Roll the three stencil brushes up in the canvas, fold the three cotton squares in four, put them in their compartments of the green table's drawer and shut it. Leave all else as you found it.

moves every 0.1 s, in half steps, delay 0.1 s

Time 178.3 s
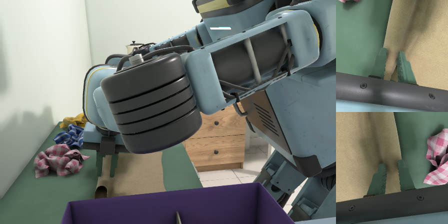C516 R457584438483597481403481489022e476527524 L460584412479597515597520511020e496518331

hold
hold
hold
hold
R498498504507500493514 L496500502495500491515
R495498506512502485528 L492500501490498483530
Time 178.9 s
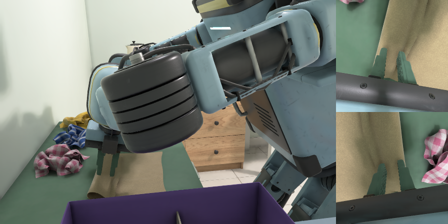C516 R457583438480596481403478489022e477527524 L460584412476596515597522511020e496518330

R493498507514504483500 L490498503488498481500
R493500507514502483521 L492498501488498481530
R494502503510500481500 L492502501494500479500
R492508501506500481500 L492508499500500478500
R494514499501500486500 L496516498501500486500
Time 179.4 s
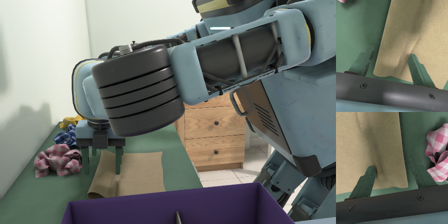C516 R455584440497600493401496488064e474525518 L458584412495600506599504511064e491517339

R498518500 L500518500
R502522500 L500520502
R500522500 L500520500
R500518500 L500520498
R500512500500500502497 L500514498500500500497
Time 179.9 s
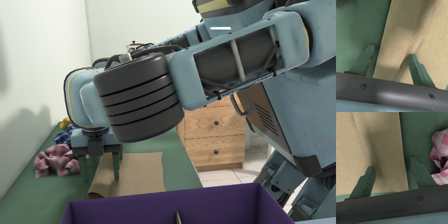C516 R455588440501600493401500488064e475528517 L458588412499600507599500511064e491519340

R500506500 L500508500
L502502502500500500497
R500500500500500500497 L500500500
R498500500 L496498500500500500497
R494500499500500500497 L494500499
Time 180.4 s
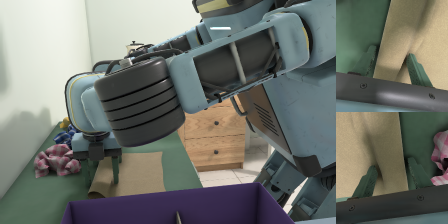C516 R455590440500600493401500488058e475528517 L458590412499600507599500511058e491520340

R492500499 L492500499500500500497
R492500499500500500497 L492500499
R492500499 L492500499500500500497
R496502500500500500497
L498502500500500500497
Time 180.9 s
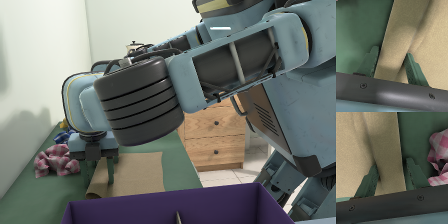C516 R453590440501600493401500488052e475528516 L456590412499600507599500511049e491520341

R500502500500500500497
L500502500500500500497
R500502500500500500497
L500502500500500500497
R500500500500500500497
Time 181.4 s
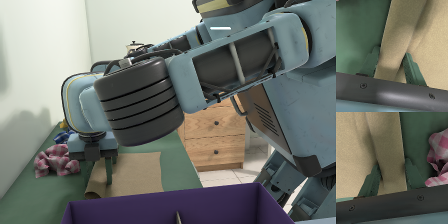C516 R453590440501600493401500488043e475528516 L455591412499600507599500511043e491520341

L500500500500500500497
R498500500500500500497
L500500500500500500497
R500500500500500500497
L500500500500500500497
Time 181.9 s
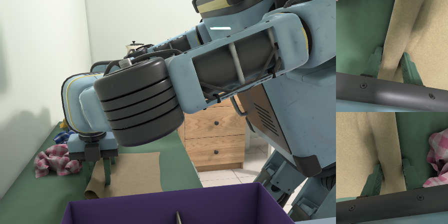C516 R453590440501600493401500488037e475528516 L456591412500600507599500511035e491520341

R500502500500500500497
L500500500500500500497
R500500500
R498500500 L498500500500500500505
R498498500500500500497 L498498500500500500490
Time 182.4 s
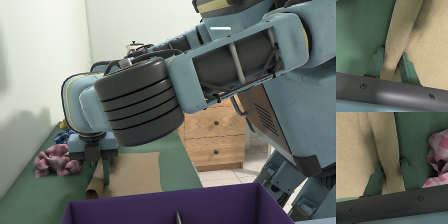C516 R453590440501600493401500488031e475528516 L456591412500600507599500511029e491520341

R496498500 L496498500500500500497
R496500500 L496500500
L496502500500500502507
R498502500
L498500500
